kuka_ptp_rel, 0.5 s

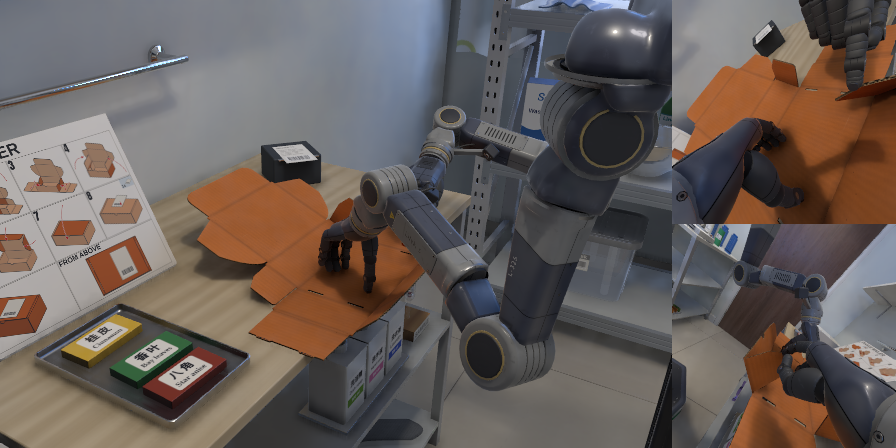R joints 55 28 -57 85 85 -95 -81, 405 -118 820, -2 41 -91, -6 91 41, 0, tips 33 78 94, 30 109 121, 5 40 64, -10 38 59, -22 37 55. L joints 27 14 -53 101 13 -73 -2, 455 46 778, -1 1 -100, -86 51 1, 74, tips 15 -3 124, 21 -91 125, 4 -92 125, -12 -92 122, -28 -93 108. Torso joints 542. Base. Camera -22 970 1372, 44 -79 -43, -87 -50 2

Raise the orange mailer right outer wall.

R: PTP_REL {A1 23.30, A2 -14.39, A3 5.71, A4 9.58, A5 -4.73, A6 -9.50, A7 -1.36}
R: SET_index({index_x -1.2, index_y 0.8, index_z 0.1})
L: GRIP(78.4)
